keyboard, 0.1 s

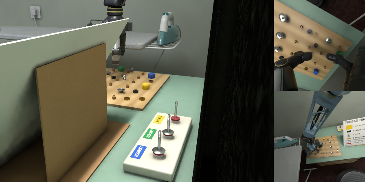R -78 245 1017, 1 100 -1, -9 1 100, 41, tips 0 -33 158, 30 123 158, 0 31 160, -30 123 159. Camera 1077, 1 34 94, 100 -2 0

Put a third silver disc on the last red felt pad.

> a9 f6 w10 x1
